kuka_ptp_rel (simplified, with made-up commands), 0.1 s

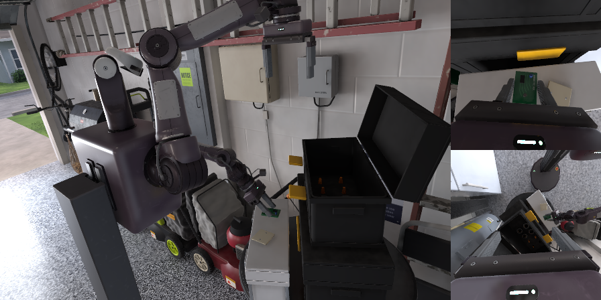R joints 170 -19 138 81 -56 115 85, 357 -364 1621, 0 0 -100, 0 100 0, 110. L joints 71 12 -97 82 -37 -14 -101, 501 -164 1042, 22 -58 -78, -94 -35 0, 49. Torso joints 931. Camera -305 -782 1749, 64 66 -38, 68 -73 -12

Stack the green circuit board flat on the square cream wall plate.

L: PTP_REL {A1 0.35, A2 0.04, A3 -0.60, A4 -0.05, A5 -0.04, A6 2.30, A7 -2.36}
L: GRIP(43.2)
